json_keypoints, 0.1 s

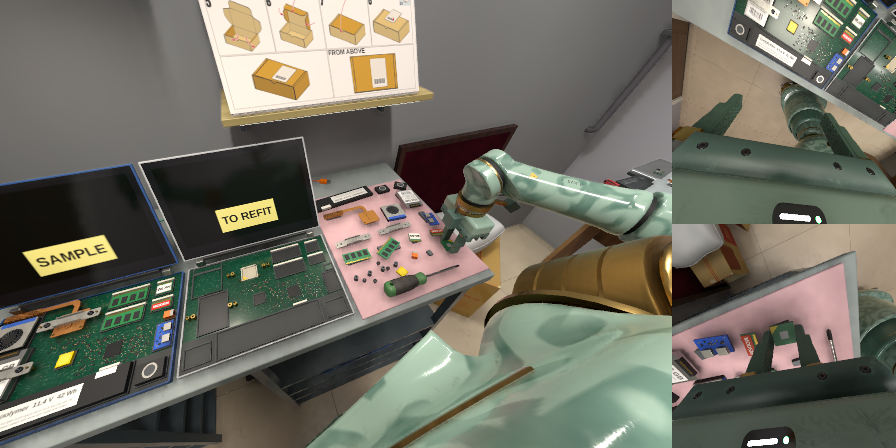R 275 -502 25, 0 0 -100, -92 40 0, 30. L 401 284 272, 0 0 -100, 0 -100 0, 110. Base. Head -36 46. Camera 150 -47 477, 56 -41 -72, -59 -81 0
{"right": {"points": [274.5, -502.5, 145.0, 297.6, -512.5, 25.0, 251.5, -492.5, 25.0]}, "left": {"points": [401.2, 283.6, 392.0, 401.2, 218.6, 272.0, 401.1, 348.6, 271.9]}, "base": [0.0, 0.0, 0.000], "head": [-0.627, 0.803]}

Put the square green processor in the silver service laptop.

{"right": {"points": [274.2, -503.0, 148.3, 292.5, -510.8, 28.3, 256.3, -495.1, 28.2]}, "base": [0.1, 0.2, -0.001], "head": [-0.624, 0.803]}
